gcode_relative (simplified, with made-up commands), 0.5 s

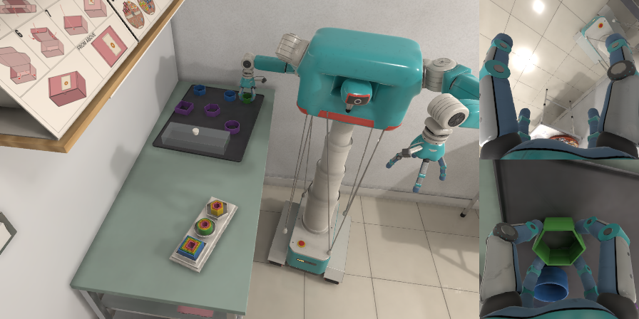R -221 -524 882, 1 0 -100, 86 -50 1, 55, tips 0 -34 124, 34 0 123, 0 34 123, -35 0 123. L 473 213 1224, 0 0 -100, 0 -100 0, 126, tips 0 73 123, 73 0 123, 0 -73 123, -73 0 123. Base. Camera 1292 -54 1929, -68 -23 -69, -33 94 1

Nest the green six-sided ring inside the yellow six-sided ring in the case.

T1 G91 G1 X13.7 Y-4.5 Z69.3 A0.0 B0.0 C0.0 S38.5
T1 M100 (thumb) 0.0 9.6 -2.6
T1 M100 (index) -14.3 0.0 -4.4
T1 M100 (middle) 0.0 -13.7 -4.3
T1 M100 (ring) 14.0 0.0 -4.3
